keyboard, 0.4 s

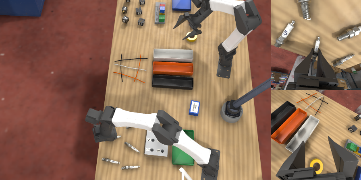R 204 1434 1145, -64 73 -25, -58 -24 78, 75. L -140 1539 603, -22 97 -8, 27 -2 -96, 18. Camera 1553, -2 87 49, 100 2 0

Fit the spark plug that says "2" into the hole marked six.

R> a38 r8 s42 i6 q7 j3 x30 L> d1 r34 s2 i2 q4 j1 x10
